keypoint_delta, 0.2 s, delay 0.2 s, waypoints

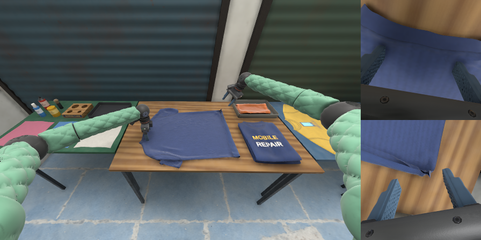R 363 561 845, -34 93 13, -49 -29 82, 62. L -236 699 633, 0 100 0, -8 0 100, 100. Base. Head 0 41. Camera 1514, 0 67 75, 100 0 0

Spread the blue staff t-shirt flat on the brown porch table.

R474507500513502489518510505 L487502499499500500500500500 B500500500 E500500
